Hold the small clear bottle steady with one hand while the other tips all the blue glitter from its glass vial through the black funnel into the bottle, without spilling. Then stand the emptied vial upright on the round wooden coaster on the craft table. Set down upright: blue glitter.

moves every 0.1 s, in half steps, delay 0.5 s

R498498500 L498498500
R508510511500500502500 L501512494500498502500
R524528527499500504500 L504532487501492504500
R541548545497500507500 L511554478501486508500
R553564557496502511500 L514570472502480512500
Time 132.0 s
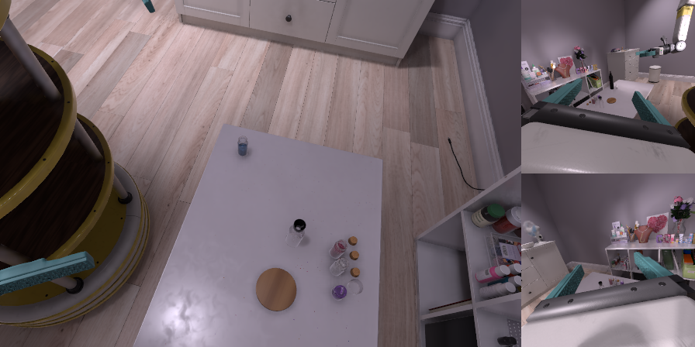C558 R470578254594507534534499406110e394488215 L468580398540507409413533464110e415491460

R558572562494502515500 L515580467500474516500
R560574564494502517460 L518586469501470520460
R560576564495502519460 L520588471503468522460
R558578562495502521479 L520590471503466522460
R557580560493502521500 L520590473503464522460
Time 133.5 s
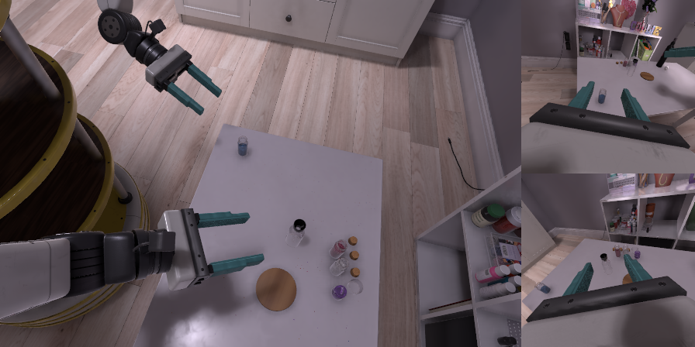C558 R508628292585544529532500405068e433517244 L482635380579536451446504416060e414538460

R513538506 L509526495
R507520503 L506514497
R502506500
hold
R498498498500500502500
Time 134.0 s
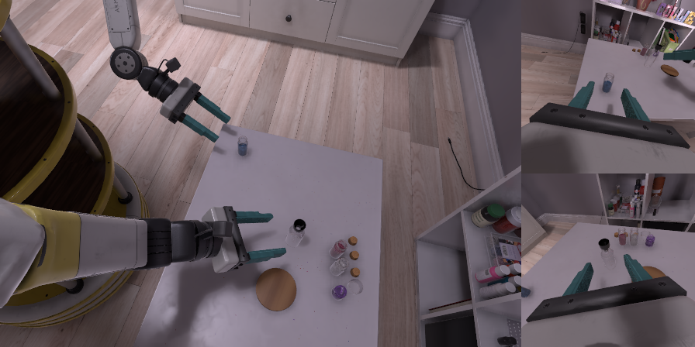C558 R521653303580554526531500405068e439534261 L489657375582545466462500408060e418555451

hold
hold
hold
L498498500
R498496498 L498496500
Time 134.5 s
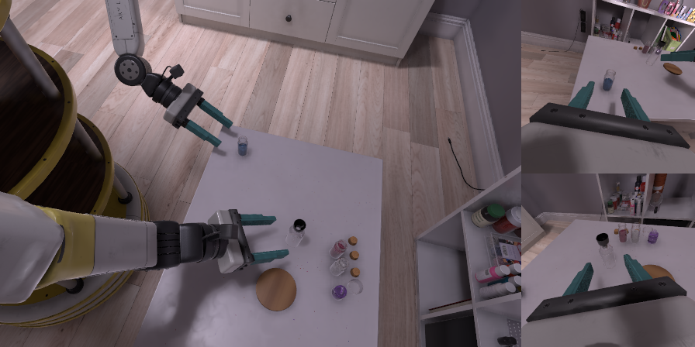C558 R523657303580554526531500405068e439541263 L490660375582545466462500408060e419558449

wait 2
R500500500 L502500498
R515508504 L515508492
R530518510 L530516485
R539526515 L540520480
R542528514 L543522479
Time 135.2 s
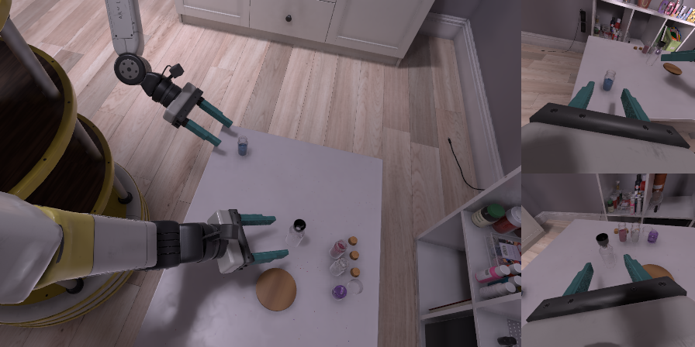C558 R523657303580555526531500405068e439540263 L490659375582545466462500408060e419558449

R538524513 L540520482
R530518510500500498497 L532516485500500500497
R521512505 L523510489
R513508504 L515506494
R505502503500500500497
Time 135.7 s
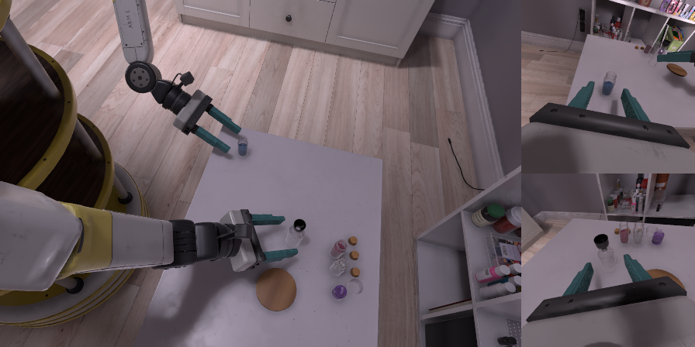C558 R530662306579555526531500405068e439546267 L497663372582545466462500408060e423561445

L500500498500500500497
R500498498500500500497
L498498498500500500497
R498498500500500500497
L498498500500500500497
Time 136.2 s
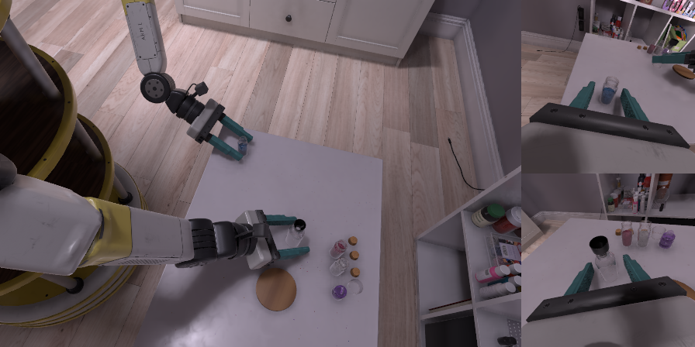C558 R536667308580554526531500405062e437555274 L504667369582545466462500408057e427564439

R498496498500500500497
L500498500500500500497
R498498498500500500497 Le496506501
L498498498500500500497
R498498500500500500497
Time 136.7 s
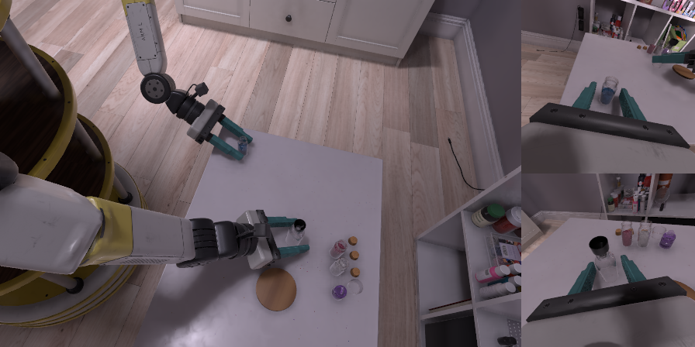C558 R537667308580554526531500405056e437555274 L504667369582545466462500408048e427564438

L500498498502500500497
R498498500500500500497 L500498500
L500498500500500500497
R498496500500500500497 L498498500
L498498500500500498497
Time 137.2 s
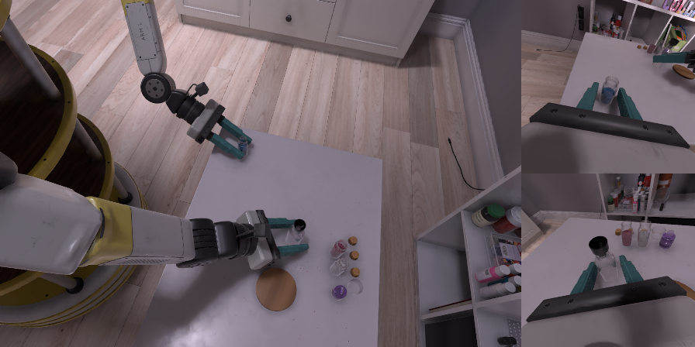C558 R537667308580555526531500405047e438555274 L504667369582546466462499408042e426565439

R498498500500500498497
L500498498500500500497
R498498498500500500497
L498496498500500500497
R498496500502500500497 L498498500
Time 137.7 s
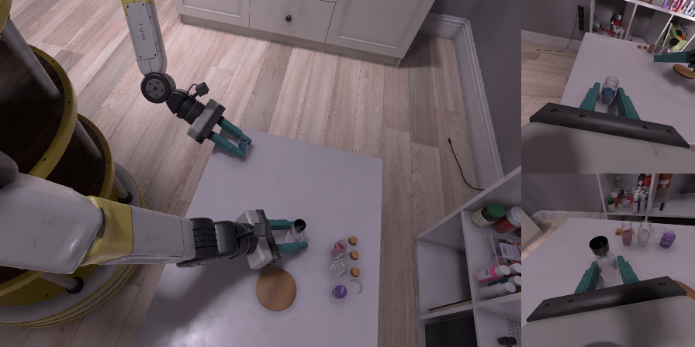C558 R537667308579555526531500405041e438555274 L504667369582546466462500408033e426565439

R498498500 L498498500500500500497
hold
hold
R498496500500500500497
hold
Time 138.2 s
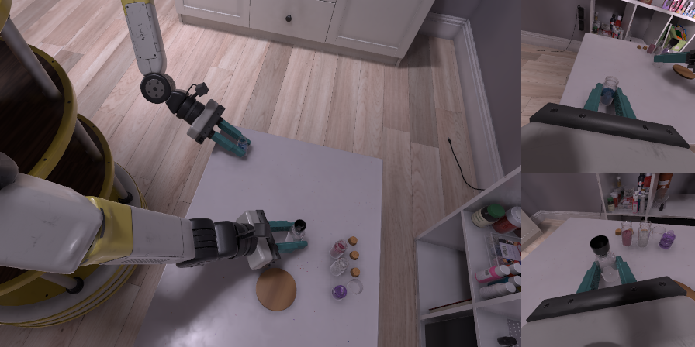C558 R536667308580555526531500405035e438555274 L504667369582545466462500408028e426565439

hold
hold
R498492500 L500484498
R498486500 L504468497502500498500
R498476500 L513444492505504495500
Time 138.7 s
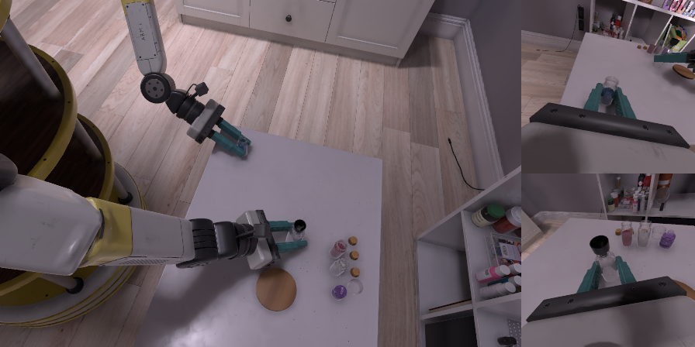C558 R536667308580554526531500405035e437555274 L504667369582546466462500408027e426565439

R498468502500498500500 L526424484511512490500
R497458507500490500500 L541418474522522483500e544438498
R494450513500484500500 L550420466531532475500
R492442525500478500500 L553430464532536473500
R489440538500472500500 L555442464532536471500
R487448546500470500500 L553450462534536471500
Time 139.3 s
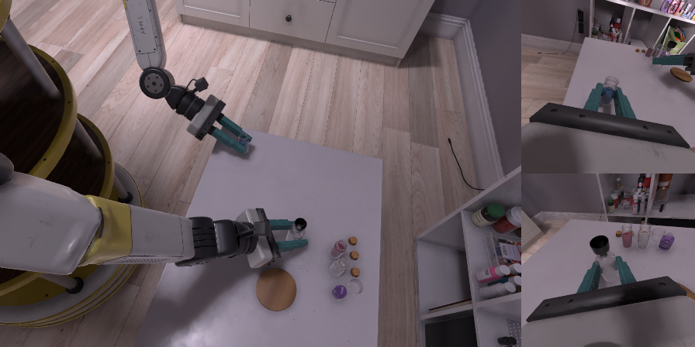C558 R536664308580554526531500405035e438552273 L505661368583545466461502408027e428560440

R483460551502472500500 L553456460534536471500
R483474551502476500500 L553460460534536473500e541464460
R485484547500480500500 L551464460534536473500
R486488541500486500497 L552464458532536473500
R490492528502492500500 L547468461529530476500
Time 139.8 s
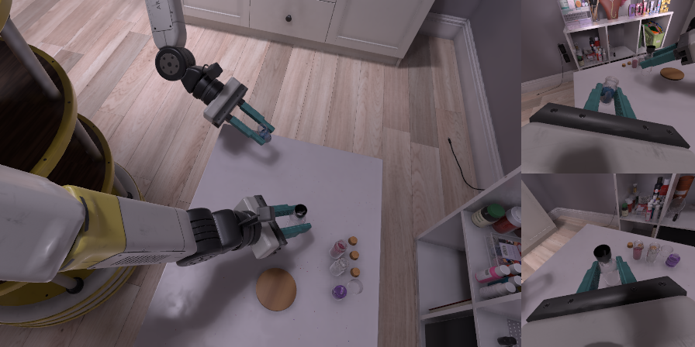C558 R535651313574555539546500411036e441539267 L519642360580538454441535427027e442543436

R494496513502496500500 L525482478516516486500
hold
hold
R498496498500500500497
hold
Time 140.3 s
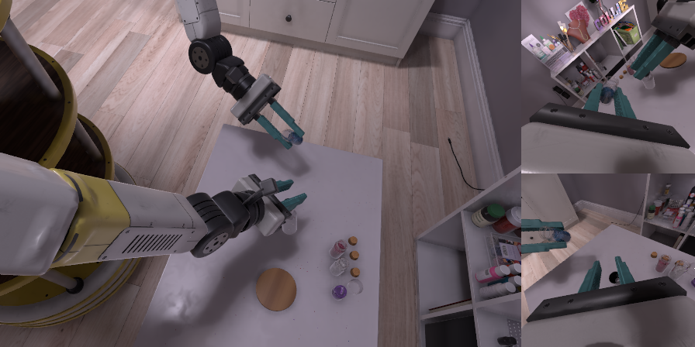C558 R532645326565555553563500422032e442535267 L533631349571535439436569466027e453533425

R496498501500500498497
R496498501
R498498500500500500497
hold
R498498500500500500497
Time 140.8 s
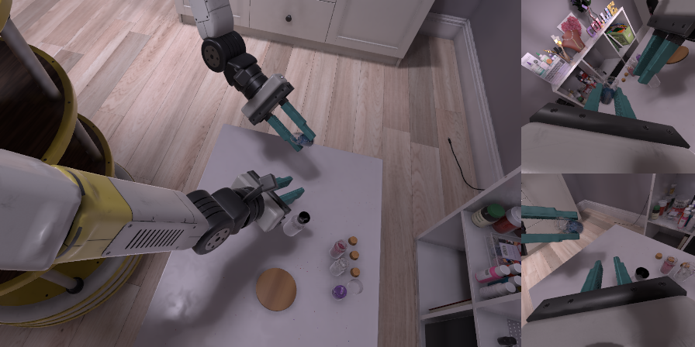C558 R531644328564555554564500424026e442535268 L537629346569535436439575475027e455531422

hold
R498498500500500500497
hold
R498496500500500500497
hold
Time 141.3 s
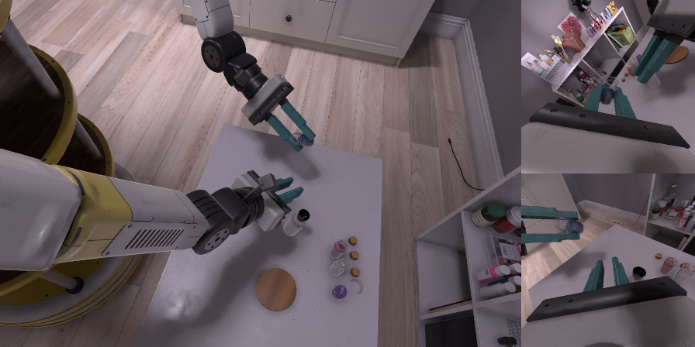C558 R531644328564555554565500424020e442535268 L537629346569535436439575475027e455531422

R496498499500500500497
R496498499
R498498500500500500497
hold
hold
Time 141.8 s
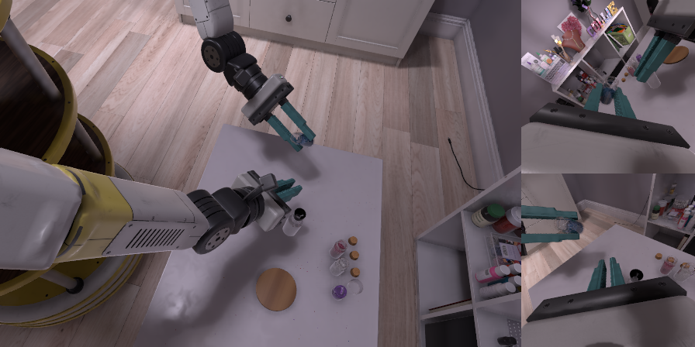C558 R531644328564555554565500424011e442535268 L537629346569535436439575475027e455531422

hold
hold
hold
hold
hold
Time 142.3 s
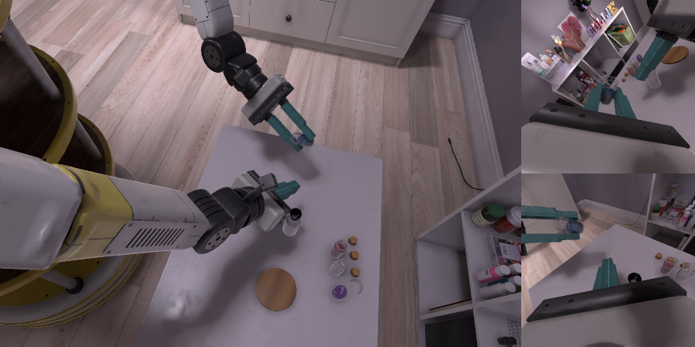C558 R531645328564555554565500424000e442535268 L537629346569535436439575475027e455531422

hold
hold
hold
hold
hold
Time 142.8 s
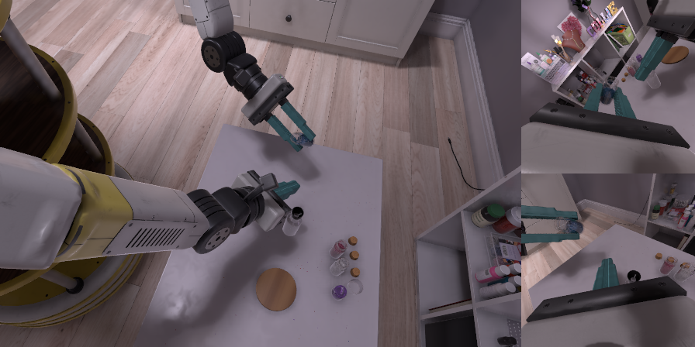C558 R531645328564555554565500424000e442535268 L537629346569535436439575475027e455531422

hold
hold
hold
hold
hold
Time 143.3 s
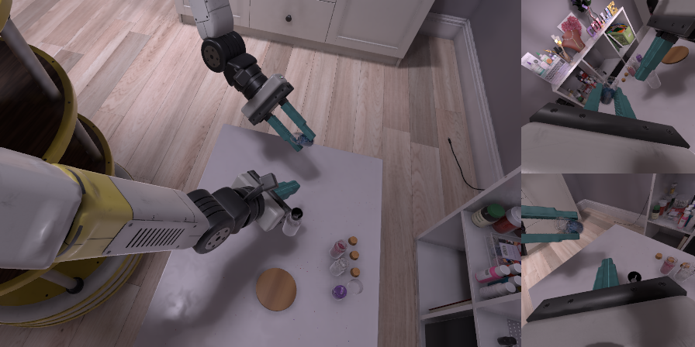C558 R531645328564555554565500424000e442535268 L537629346569535436439575475027e455531422

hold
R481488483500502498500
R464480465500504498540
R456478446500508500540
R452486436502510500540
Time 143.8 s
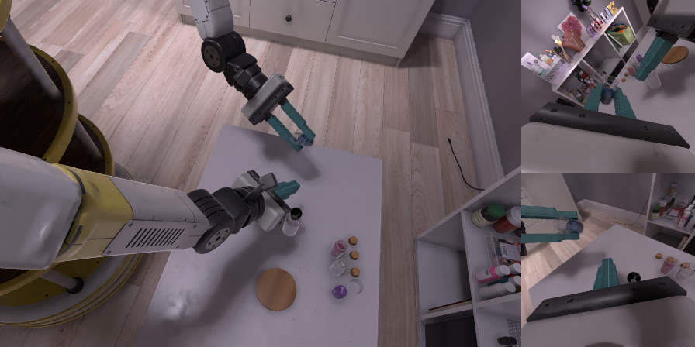C558 R531645328564555554565500424000e442535268 L537629346569535436439575475027e455531422

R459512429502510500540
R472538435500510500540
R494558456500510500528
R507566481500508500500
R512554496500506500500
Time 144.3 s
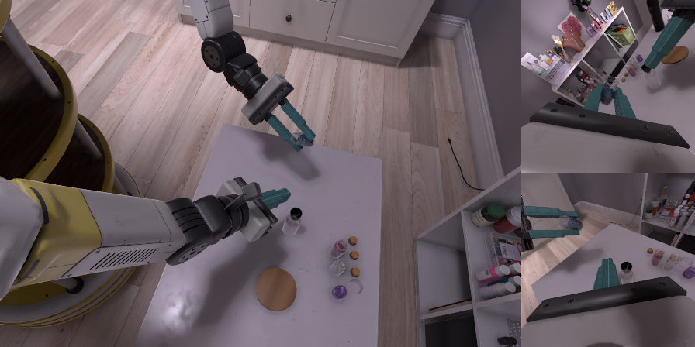C558 R524641319566555551561500421008e441529261 L537629346569535436439575475027e455531422

R508534503
R504514501
hold
hold
hold
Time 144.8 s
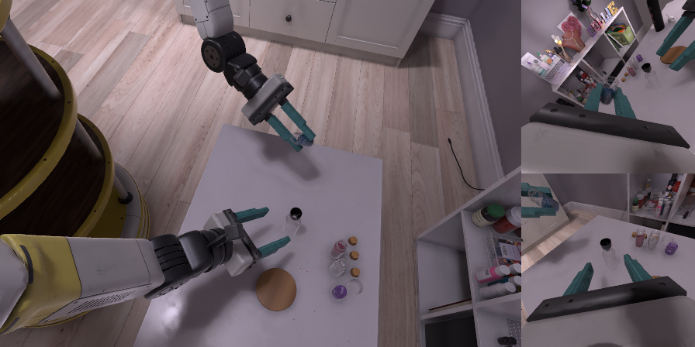C558 R521654308570554546554500416068e436538256 L537629346569535436439575475027e455531422

hold
hold
hold
R500498502
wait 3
R511508508
R527520516
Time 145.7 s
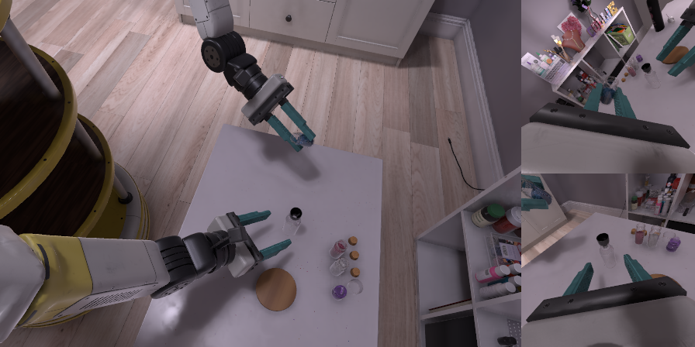C558 R522657308571554545554500416068e436543258 L537629346569535436439575475027e455531422

R536526523
R538528523
R532524524
R527518518500502500497
R520512511
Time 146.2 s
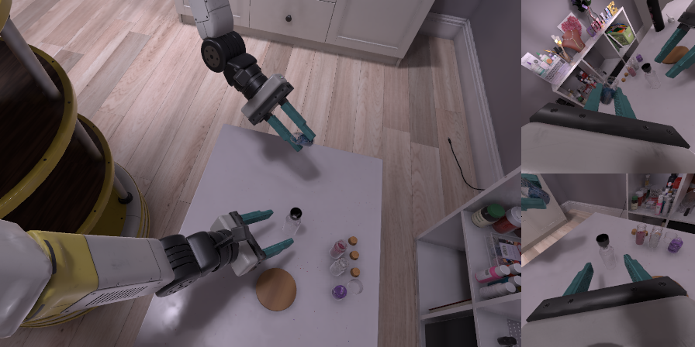C558 R524659309571554545554500416068e436544259 L537629346569535436439575475027e455531422

R511508508
R505502503500500498497
R498500502
R498498498500500500497
hold
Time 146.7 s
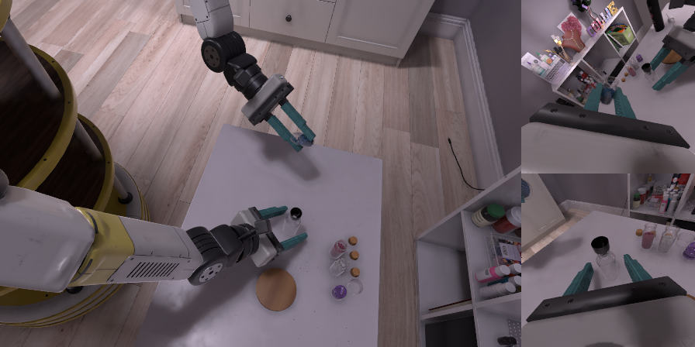C558 R534666315571555545553500415067e437555271 L537629346569535436439575475027e455531422

R498496500500500500497
hold
R496496501500500500497
hold
R498496498500500500497
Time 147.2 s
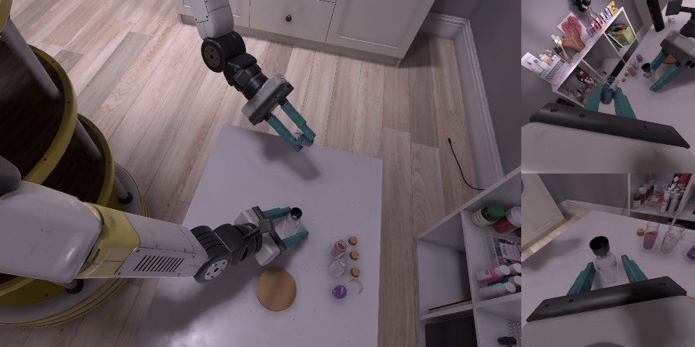C558 R535667316571554545553500415059e436558274 L537629346569535436439575475027e455531422

hold
R498498500500500498497
hold
R496498501500500500497
hold
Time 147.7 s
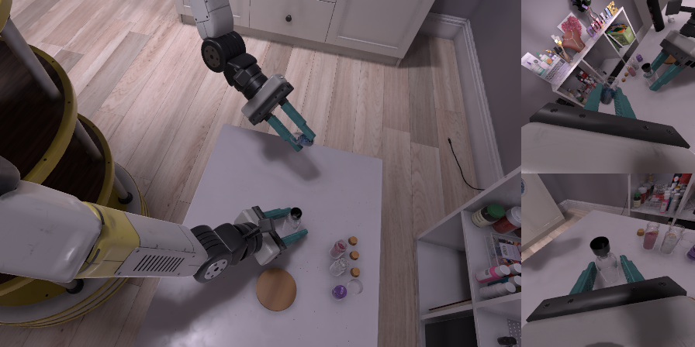C558 R535667316571555545553500415050e436558274 L537629346569535436439575475027e455531422

R498496500500500500497
hold
R498496498500500500497
hold
R496498501500500500497
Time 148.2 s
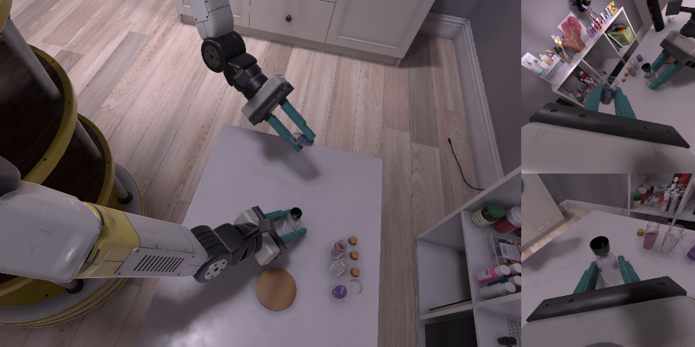C558 R535667316571555545553500415044e436558274 L537629346569535436439575475027e455531422

hold
R498498500500500500497
hold
R496496501500500500497
R496496501
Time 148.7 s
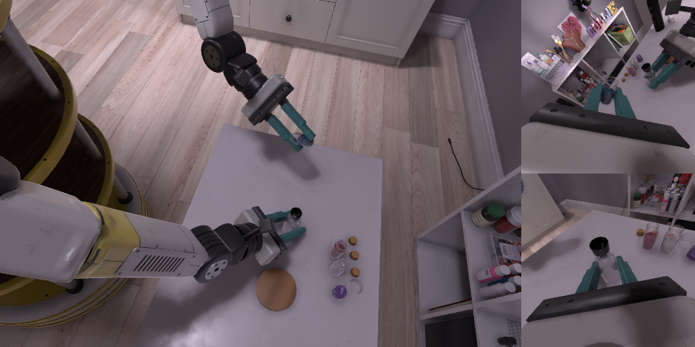C558 R535667316571555545553500416038e436557274 L537629346569535436439575475027e455531422

hold
hold
hold
hold
hold
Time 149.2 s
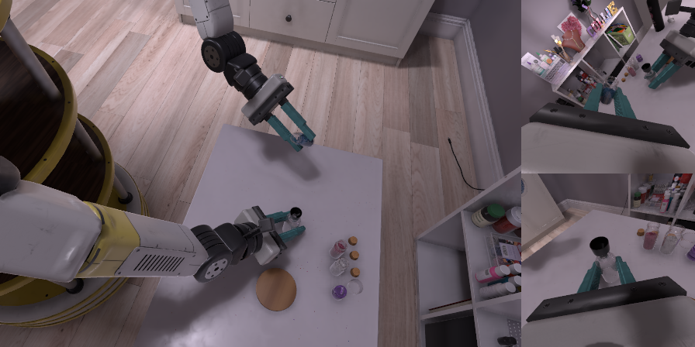C558 R535667316571555545554500416034e436557274 L537629346569535436439575475027e455531422

R498498498
hold
R496498499
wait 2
R498486500
R496472501 L500496498
R497450505500496500500 L508492489505504495500
R494434511500490500500 L519488479509510493500
R491424522500486500500 L524484472513514490500
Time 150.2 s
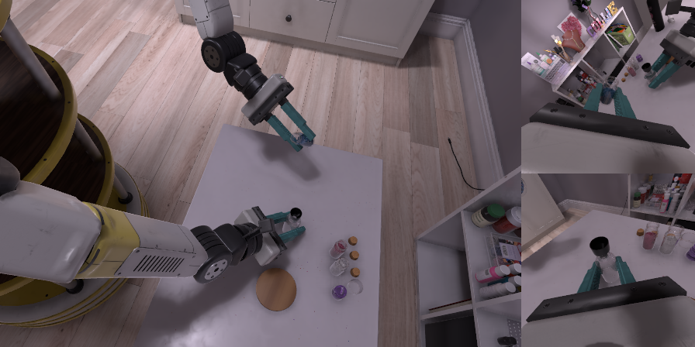C558 R535667316571555545554500416034e436557274 L537629346569535436439575475027e455531422

R485426537502484500500 L526484470516516487500
R483442549502486500500 L523482466518518485500
R483462551500488500500 L521484465520520485500
R486478542500492500500 L515484461518518485500
R490488530500496500500 L504486461516516486500
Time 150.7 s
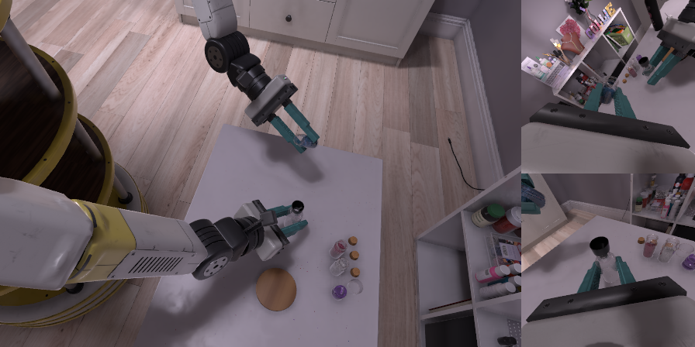C558 R535659316570555546555500417034e439548269 L538629344568535436440577478027e457530419

R494494515 L494490471513512490500
L485496482507508495500
L487498492504504497500
hold
hold
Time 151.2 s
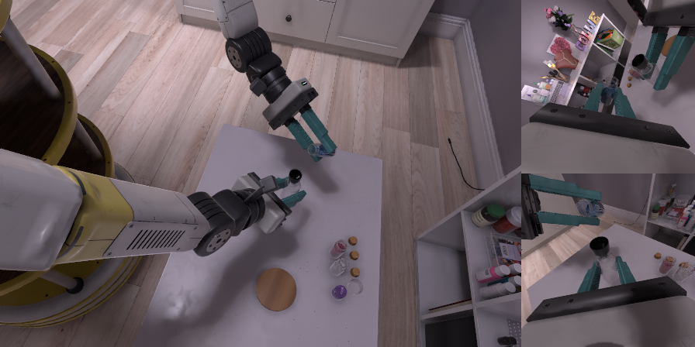C558 R531645328564555554565500424034e442535268 L546625335561538430449586503027e461526410

hold
hold
hold
hold
L495496495504506489500
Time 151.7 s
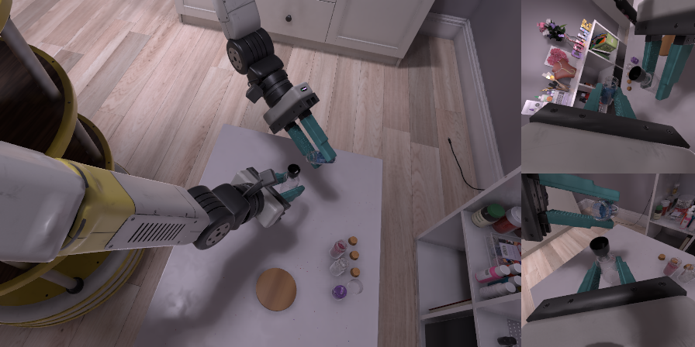C558 R531644330563555555566500425034e443534269 L544624330558540429455588512027e463524408

L491494491511510476500
L488492490514512470500
L486492490513512468500
L484492490513512468500
L484492490513512468500
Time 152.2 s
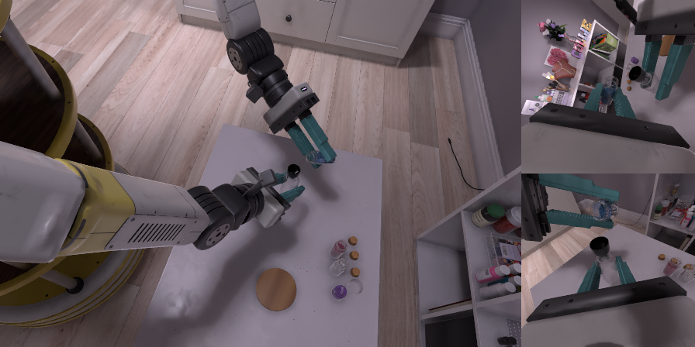C558 R531644330563555555566500424034e443534269 L544624330558540429454588512027e463524408

L487490492513510468500
L489490492513510468500
L491490493512510470500
L493492495508508475500
L493494497507504479500
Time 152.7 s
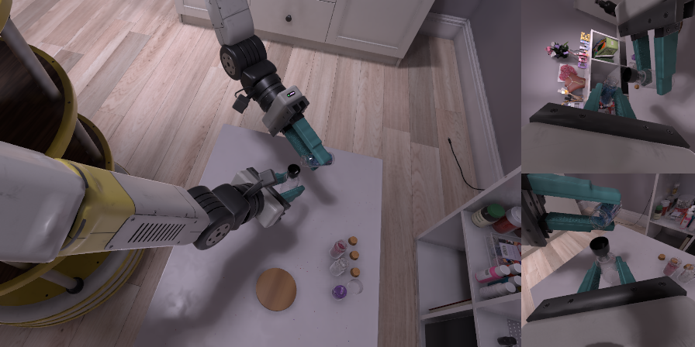C558 R531644330563555555566500424034e443534269 L541622328560532427481595526027e462526408

L495494497505504481500
L495492497504504485500
L496494499504502489500
L496496499504502489500
L498496498503502490500
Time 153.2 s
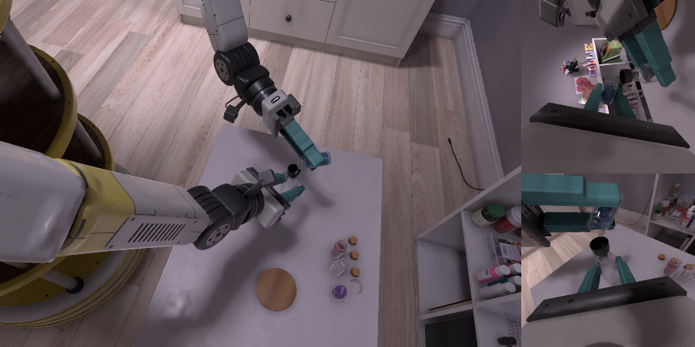C558 R531644330563555555566500424034e443534269 L539620326561524424510592537027e462529408

L498496498503502490500
L496494499503502490500
L496494499505502491500
L496496499505500491500
L498496498503500490500
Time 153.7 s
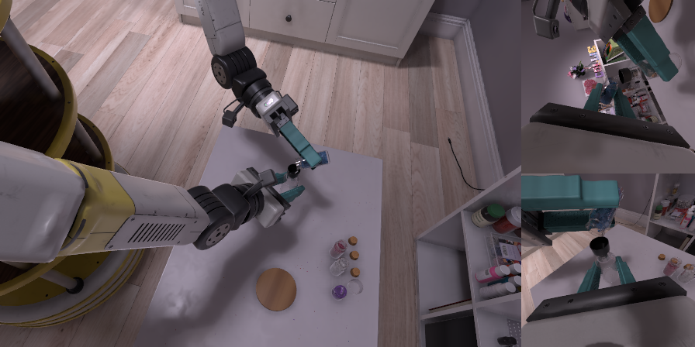C558 R531644330563555555566500424034e443534269 L538619326562519424524588541027e461531408

L496496499503502490500
L496494499503502490500
L496494499503502490500
L496494499503500490500
L496496499503500492500
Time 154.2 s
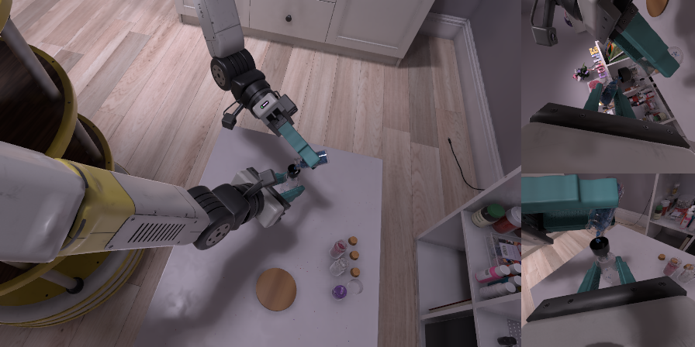C558 R531644330563555555566500424034e443534269 L538619326562516423532584544027e461532408

L496496499503502492500
L496496499503502490500
L496496499503500490500
L496496499503500490500
L496494499503500490500
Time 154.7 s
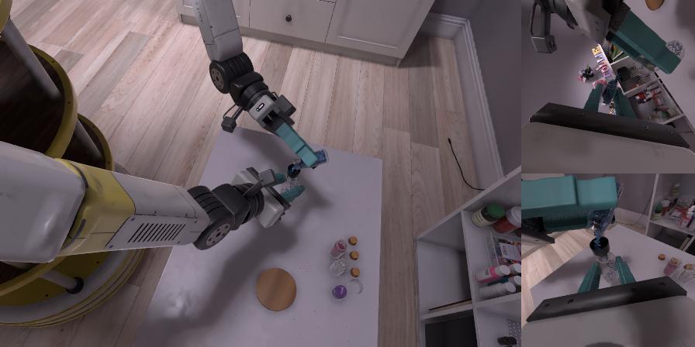C558 R531644330563555555566500424034e443534269 L537618325563512423541579545027e461534408

L496496499503500492500
L496496499503502492500
L496496499503502490500
L496496499503500490500
L496496499503500490500
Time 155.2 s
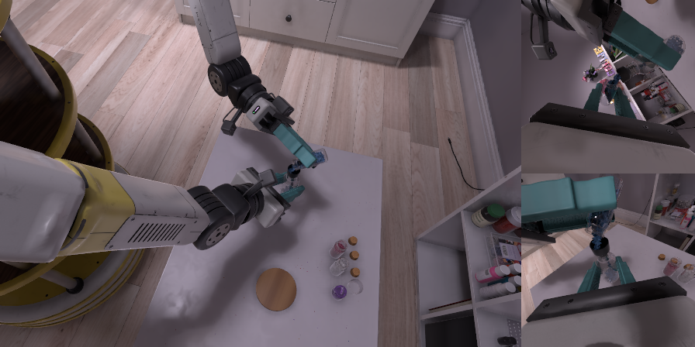C558 R531644330563555555566500424034e443534269 L537617325563508423548574547027e460536408

L494494499504500487500
L494494499504500485500
L494494499504500483500
L494494499503500481500
L492494499505500479500
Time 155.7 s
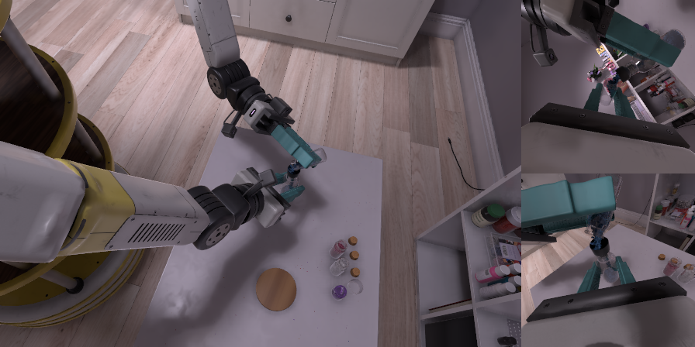C558 R531644330563555555566500424034e443534269 L536617325563505422554569548027e460538408

L492496499505498479500
L492496499505498477500
L492494497504498475500
L490494497504498475500
L490494499504498475500
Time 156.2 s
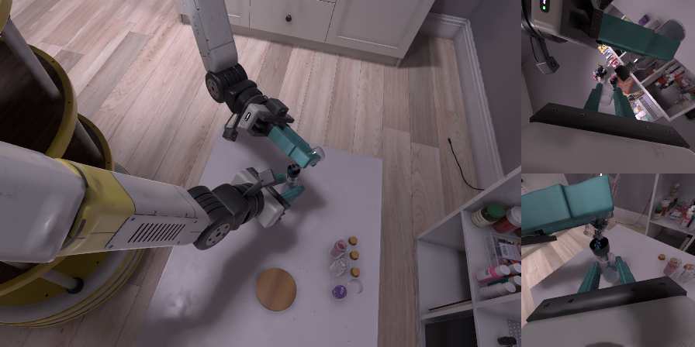C558 R531644330563555555566500424034e443534269 L535616325563498422564558550027e459541408

L490496499505498477500
L494496499503496481500
L496498499503498490500
hold
L498496500
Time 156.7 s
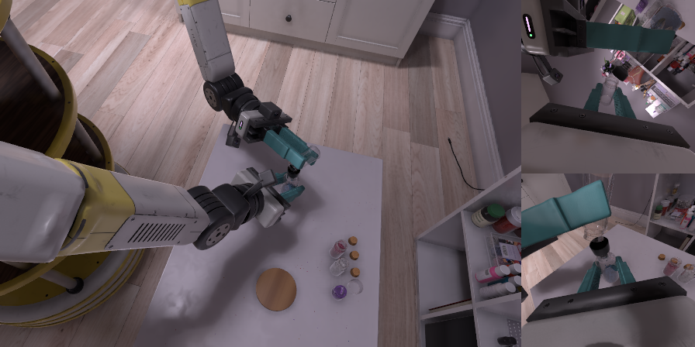C558 R531644330563555555566500424034e443534269 L533615324563489423573542554027e458547407

hold
R499498496 L500496500498500502500
R504504473500508500500 L506494499492502515500
R512512446500518500500 L512490498485502533500
R518526427500530500500 L516488500477502548500
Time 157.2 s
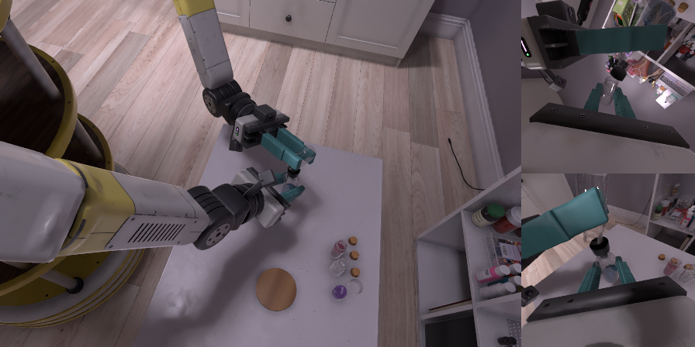C558 R531644330563555555566500424034e443534269 L532615325562482424578529556027e457551405

R520540418500538500500 L516488500472504557500
R514554433500536500500 L515488504468502559500
R509558454500530498500 L513488506466500560500
R504554475500524498500 L511490508467498562500
R502544486500518500500 L508492511467496562500
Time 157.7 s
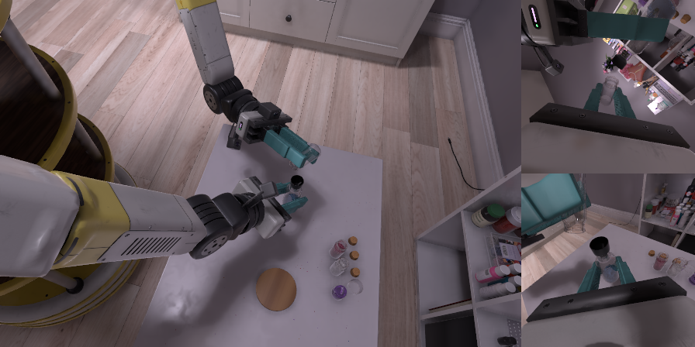C558 R533646322568555549558500419034e442536267 L534614324564486424572546552027e457548406

R499534494 L504492514466494560500
R498526498498504500500 L502492514466492558500
R498518500 L500494514464490558500
R500510500 L498496516464488558500
R498506498 L498498514464486558500
